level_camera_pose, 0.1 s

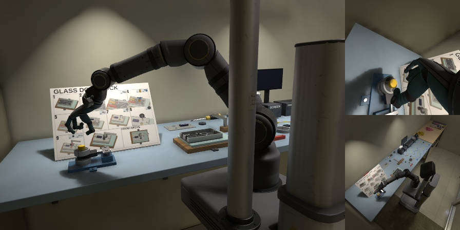R -323 220 759, 0 100 0, -95 0 31, 31, tips 13 10 91, 13 69 92, 5 37 63. Base. Camera 339, -1 21 98, 100 4 0
R419555440500600500405500531031t500500500i500500500m500500500 B500500500

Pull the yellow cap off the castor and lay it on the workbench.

R418559441500600500405500530031t499500500m499500500
